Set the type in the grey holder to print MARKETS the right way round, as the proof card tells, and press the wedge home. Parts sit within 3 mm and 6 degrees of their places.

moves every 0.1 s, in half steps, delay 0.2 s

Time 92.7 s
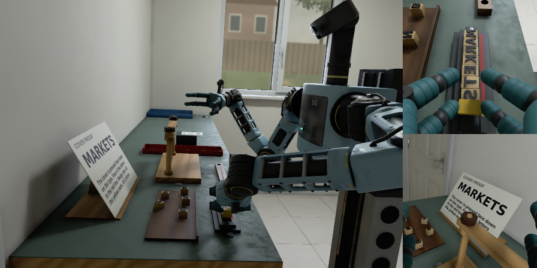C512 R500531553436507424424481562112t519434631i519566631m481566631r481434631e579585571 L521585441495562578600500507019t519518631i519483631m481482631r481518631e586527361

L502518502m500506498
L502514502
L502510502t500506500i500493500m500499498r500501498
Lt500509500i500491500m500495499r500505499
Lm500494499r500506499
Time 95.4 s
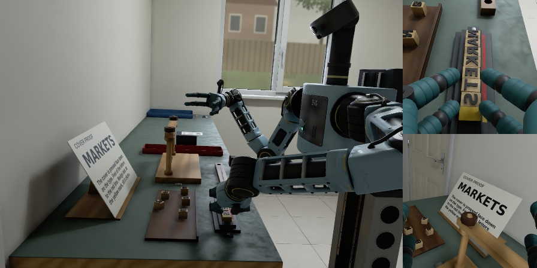C512 R500531553436507424424481562112t519434631i519566631m481566631r481434631e579585571 L520586443494562578600500508016t519517631i519484631m481483631r481516631e585528361

Lt500496500i500505500m500504500r500495500
Lt500496500i500505500m500504500r500495500
Lt500496500i500505500m500504500r500495500
Lt500496500i500505500m500504500r500495500
Lt500496500i500504500m500504500r500496500
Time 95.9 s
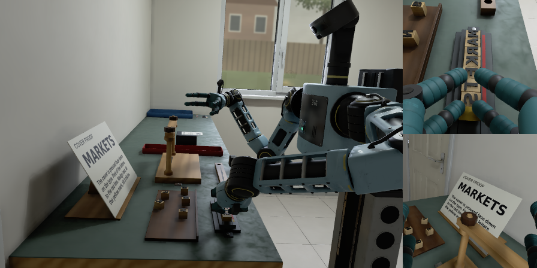C512 R500531553436507424424481562112t519434631i519566631m481566631r481434631e579585571 L520586443494562578600500508003t519510631i519491631m481489631r481509631e585528361

Lt500495500m500504500
Lt500496500m500505500
L502502500t500496498i500507497m500506498r500493497
L502506500t500496498i500508497
L502508500m500506497
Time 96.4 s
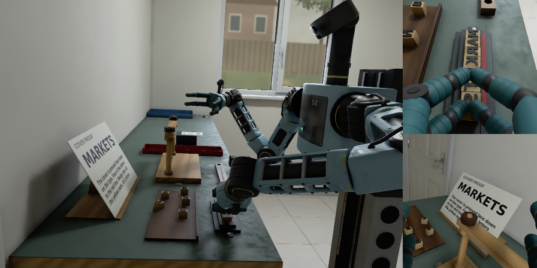C512 R500531553436507424424481562112t519434631i519566631m481566631r481434631e579585571 L520586443494562578600500508000t519506632i519493632m481493632r481506632e585528361

L502508502e492496501
hold
hold
Li500506497m500505498r500495498
hold
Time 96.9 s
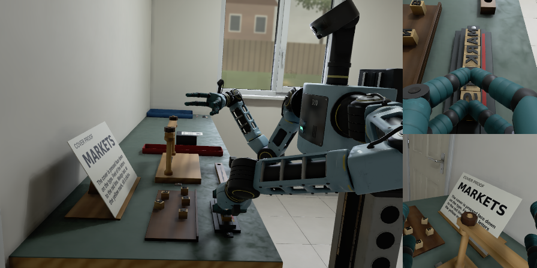C512 R500531553436507424424481562112t519434631i519566631m481566631r481434631e579585571 L521587443494562578600500508000t519506631i519494632m481493631r481505631e585527361

Lt500497498
hold
Lm500504498r500496498
L500508500
L500510500t500497499i500505498
L502514500
L502518500r500496498
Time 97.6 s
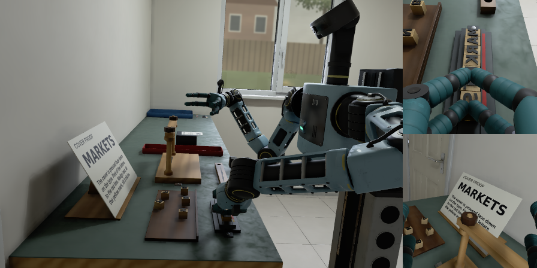C512 R500531553436507424424481562112t519434631i519566631m481566631r481434631e579585571 L521587443494562578600500508000t519507631i519495631m481493631r481505631e585527361

hold
L500518500500500500500m500504498
L500512500t500497499i500504498
L500508500m500503499r500497499
L500504500
L500502500t500498499
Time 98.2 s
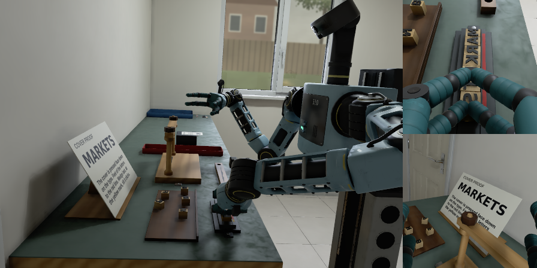C512 R500531554436507424424481562112t519434631i519566631m481566631r481434631e579585570 L521587443493562578600500508000t519507631i519494631m481492630r481505630e585527361

L502500500
Lm500503499
hold
hold
L502498500i500504498
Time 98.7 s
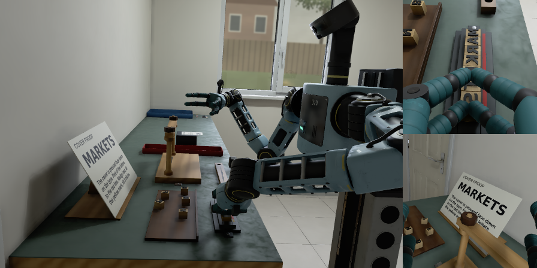C512 R500531553436507424424481562112t519434631i519566631m481566631r481434631e579585571 L520587443494562578600500508000t519507631i519494631m481492630r481505630e585527361

L502494500t500498499i500503498m500502499r500497499
L502476500t500505500i500495500m500495501r500505501
L502454500t500519501i500481501m500482502r500520502
L502428502t500523501i500472501m500474501r500529501
L502412500t500522500i500476500m500478500
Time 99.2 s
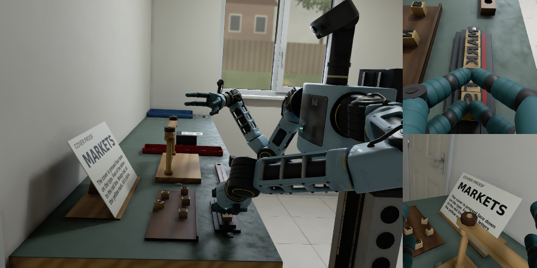C512 R500531553436507424424481562112t519434631i519566631m481566631r481434631e579585571 L521584443494562578600500508008t519514631i519489631m481487631r481511631e586527361

L502398502t500512499
L502394500t500505499i500494499
L502404502m500498499r500501499
L502422502
L502450502t500499500i500501500m500501500
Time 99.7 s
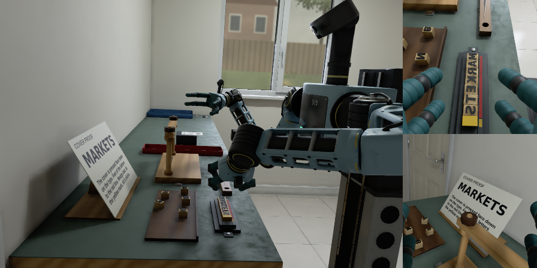C512 R500531553436507424424481562112t519434631i519566631m481566631r481434631e579585571 L520566443493562578600500508052t519534631i519466631m481465631r481534631e589524360

hold
L502490500r500499500
Lt500499500m500501500
hold
hold
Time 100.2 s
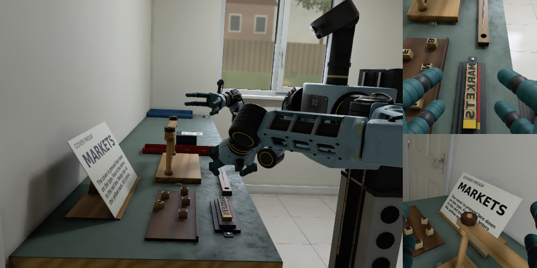C512 R500531553436507424424481562112t519434631i519566631m481566631r481434631e579585571 L520559443493562578600500508051t519534631i519466631m481466631r481533631e589523360

L492500525500492500500t500495500i500505500m500505500r500495500
L481504548500484500500
L459510574500472500500t500495500i500505500m500505500r500495500
L440518582500462500500t500495500i500505500m500505500r500495500e429496515
Re502498498 L421526576500454502500t500495500i500505500m500505500r500495500e422492522
L412532563502452502500t500494499i500511498m500510498r500490498
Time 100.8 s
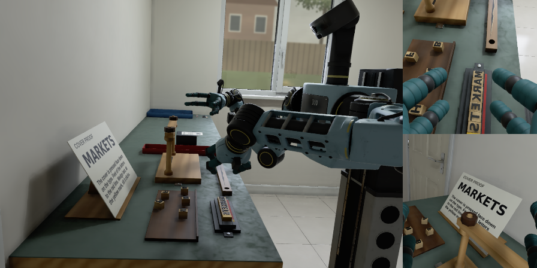C512 R500531553436507424424481562112t519434631i519566631m481566631r481434631e579585571 L515561451485562577598499520039t519527631i519472631m481472631r481528631e583523361

L404536546502450502500t500499500i500503500m500503500r500498500
L400540530502450502500
L397542516500450502500m500498501
L398544506500448504500
L400546500500448504500i500499500e437502536
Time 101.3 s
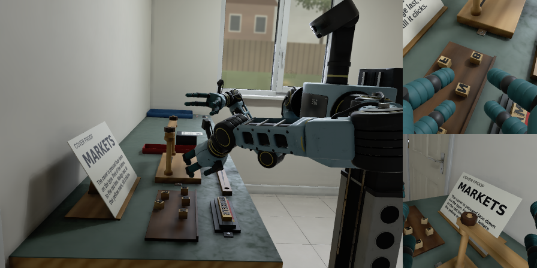C512 R500531553436507424424481562112t519434631i519566631m481566631r481434631e579584570 L496569460462562569587499549031t519524631i519477631m481477631r481523631e568522367

L405548497500448504500
L412546501500450502500
L422544504500452502500
L439544510500458502500
L459542512500464502500
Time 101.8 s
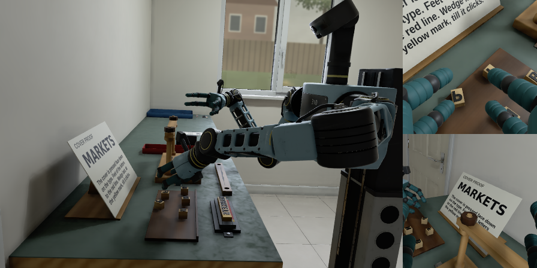C512 R500531553436507424424481562112t519434631i519566631m481566631r481434631e579585570 L477578461442562552566499575032t519524631i519476631m481476631r481524631e557525374

L477530510
hold
hold
L502502500500498502500
hold
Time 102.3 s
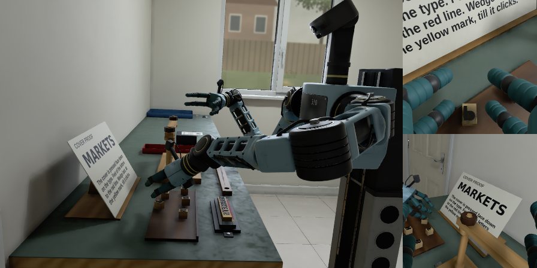C512 R500531554436507424424481562112t519434631i519566631m481566631r481434631e579585570 L471584462434562543554500584032t519524631i519476631m481476631r481524631e552531379

L502500500
hold
L502502500t500499500i500502500m500502500r500499500
L502514498500498500500t500496499i500507498m500507498r500494499
L502526498t500499500i500501500m500501500r500499500
L502534498t500499500
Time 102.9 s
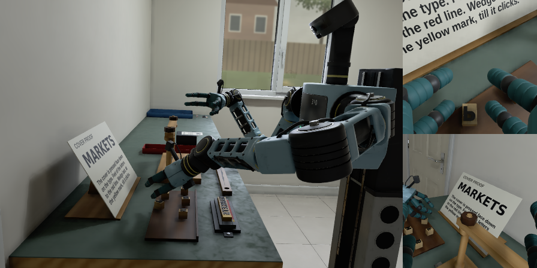C512 R500531554436507424424482562112t519434631i519566631m481566631r481434631e579585570 L471584462433561543554500584029t519523631i519478631m481478631r481523631e552532379

L502534500
L502524500
hold
hold
Lt500496500i500505500m500505500r500496500
